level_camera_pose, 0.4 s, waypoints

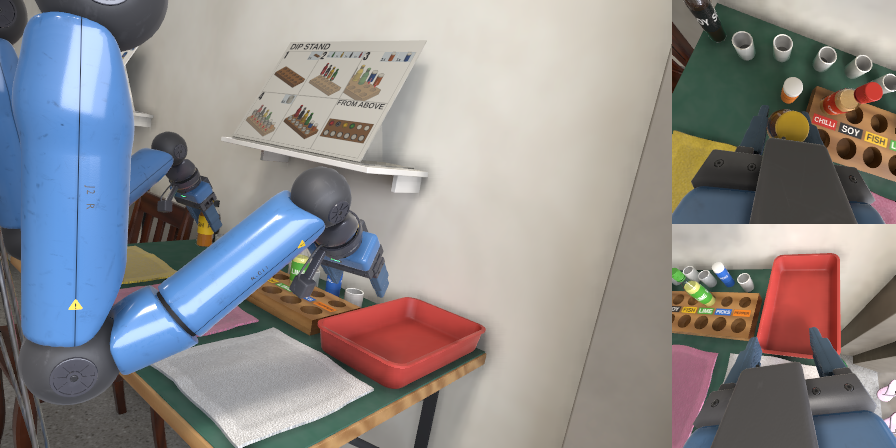R 72 225 737, 35 64 68, 89 0 -46, 70. L -280 267 1171, 33 79 52, 84 1 -55, 42. Base. Camera 384, 3 19 98, 99 -15 0
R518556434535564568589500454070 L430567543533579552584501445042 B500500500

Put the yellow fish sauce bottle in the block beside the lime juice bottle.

L457567518540579547576500435038
